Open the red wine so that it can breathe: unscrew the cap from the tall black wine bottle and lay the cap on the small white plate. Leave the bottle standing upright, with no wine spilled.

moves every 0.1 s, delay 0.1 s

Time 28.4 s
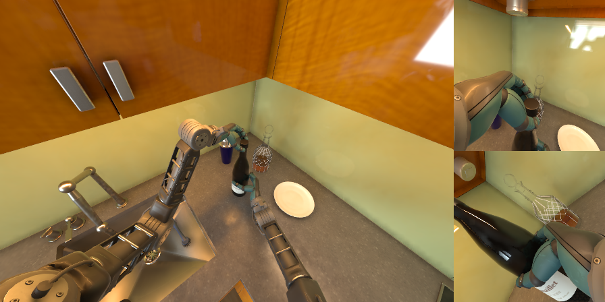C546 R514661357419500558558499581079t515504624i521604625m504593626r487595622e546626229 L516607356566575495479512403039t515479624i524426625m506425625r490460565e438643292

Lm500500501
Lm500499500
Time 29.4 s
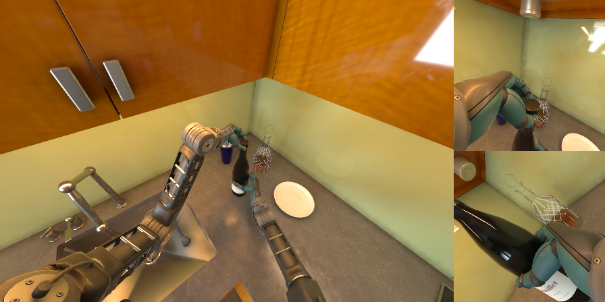C546 R514661357419500558558499581079t515504624i521604625m504593626r487595622e546626229 L516606356565575511504511401031t515474624i524428625m506430625r490460566e441644289

L503499496501461500500t505465485i498519495m499517493r500500497
L503499496501461500500t505464485i497520494m500518493r500500497
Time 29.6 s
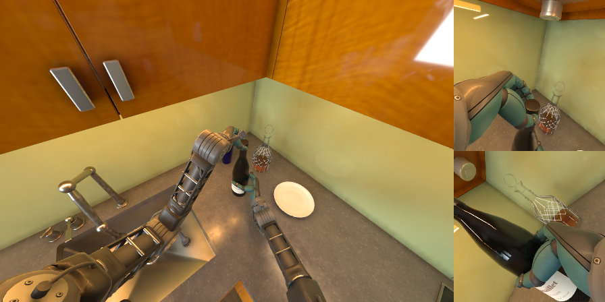C546 R514661357419500558558499581079t515504624i521604625m504594626r487595622e546626229 L516606356560575529532511406027t515473624i524430625m506432625r490460564e447644288

L503498497500461500500e535485503
L504498498500462500500r500500497
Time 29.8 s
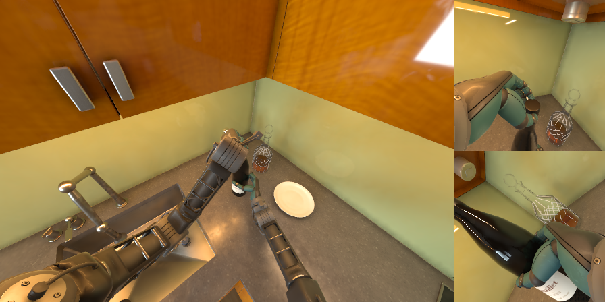C546 R514661357419500558558499581079t515504624i521604625m504594626r487595622e546626229 L516606356549575545557512419026t515473624i524430625m506433625r490460562e454643287

L504498499500462500500t504464484r500500497e548482491
L504498499500462500500e562482471
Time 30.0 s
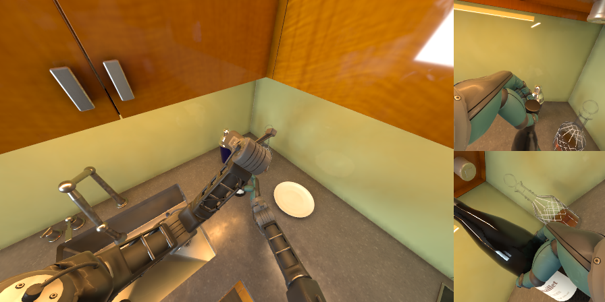C546 R514661357419500558558499581079t515504624i521604625m504593626r487595622e546626229 L516606356534575557578511438026t515473624i523431625m507433625r490460561e462639288

L505498499500463500500r500499497e565477463
L504498499501469501500e552474470
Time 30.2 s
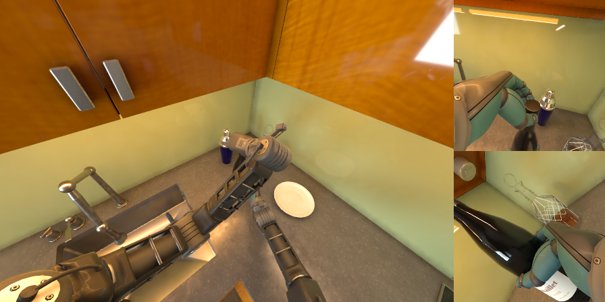C546 R514661358419500558558500581079t515504624i521604625m504594626r487595622e546626229 L516606356517575564592511463026t515473624i523431625m507433625r490460559e475635282

L503498499501478501500e536476480
L501497500500489501500t505464484r500499499
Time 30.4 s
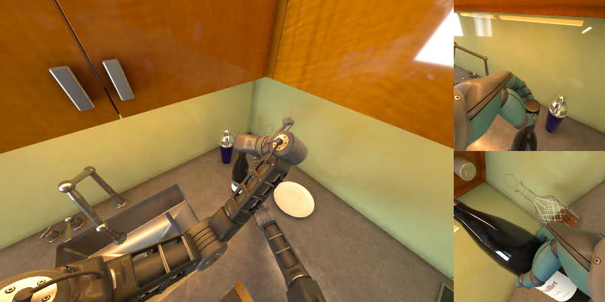C546 R514661357419500558558499581079t515504624i521604625m504593626r487595622e546626229 L517605356501575566598511486026t515473624i523431625m507433625r490459557e486629276

L500495500e508492497
L499496501500499500500
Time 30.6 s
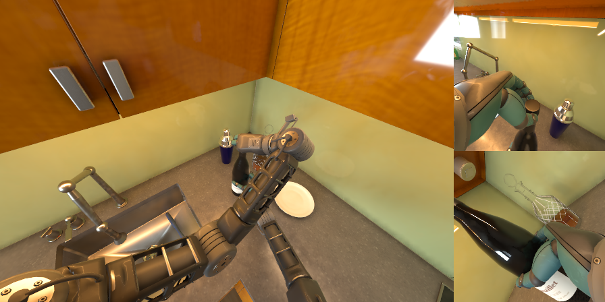C546 R514661357419500558558499581079t515504624i521604625m504594626r487595622e547626229 L517605355494575566599512495026t515473624i523431625m507433625r490458557e491625274

hold
hold
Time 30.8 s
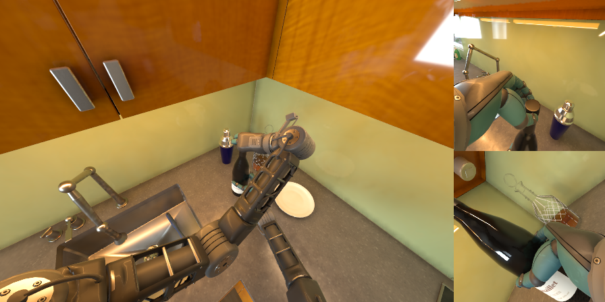C546 R514661357419500558558499581079t515504624i521604625m504594626r487595622e547626229 L517604355494575566599512496026t515473624i523431625m507433625r490458556e492625273

hold
hold
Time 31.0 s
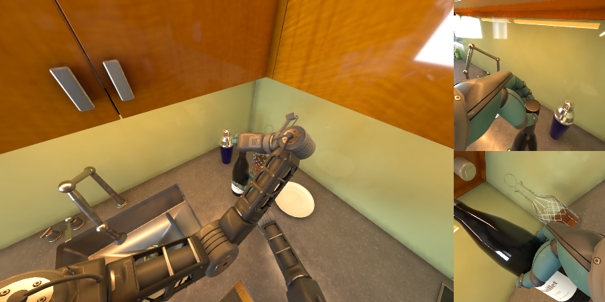C546 R514661357419500558558499581079t515504624i521604625m504593626r487595622e546626229 L517604356494575566599512496026t515473624i523431625m507433625r490458556e492624273

L499499500
Rt504542493i500488503m500489499r500495501 L499495500t504469488i498517495m499515494r500499499
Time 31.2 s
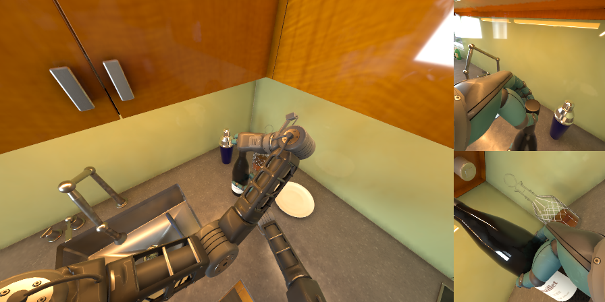C546 R514661357419500558558499581079t515504624i521604625m504593626r487595622e546626229 L517604356494575566599512496026t515473624i523431625m507433625r490458556e492625273

Rt503538495i500489503m500490500 L500489500t503472490i499515496m499513495
Rt503535496i500490503m500491500r500496501 L500484500t503475492i499513497m499512496e506491501
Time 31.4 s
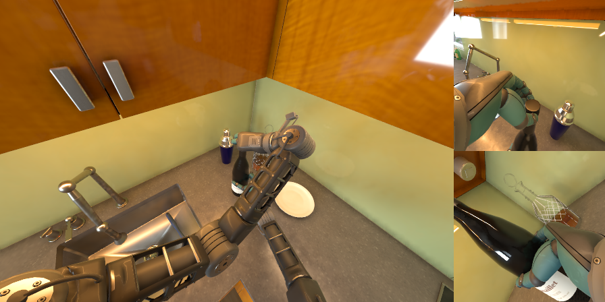C546 R514661357419500558558499581079t515504624i521604625m504594626r487595622e546626229 L517603355494575566599512496026t515473624i523431625m507433625r490458556e492624273

Rt502526498i500493502m500494500r500498500 L501483501t502477492m499511496e507490500
Rt500509500i500498500m500498499r500499500 L505486503500502500500t502478493i498512497m499510496e505490503
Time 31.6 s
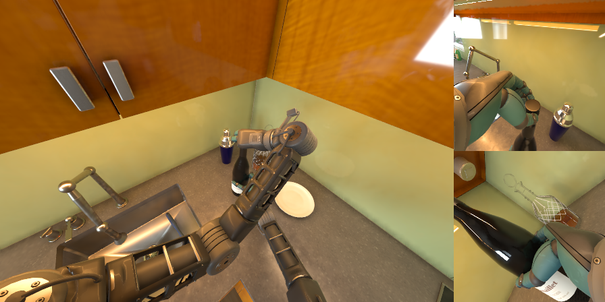C546 R514661357419500558558499581079t515504624i521603625m504594626r487595622e547626229 L517600356494575566599512496027t515473624i524431625m507433625r490457555e493622274

Rt500499500i500502500m500501500r500501500 L510490506501503500500t502479493i498511497e502491506
Rt500497500m500503500r500503500 L515496508501507500500t502480494m500509497e499494508
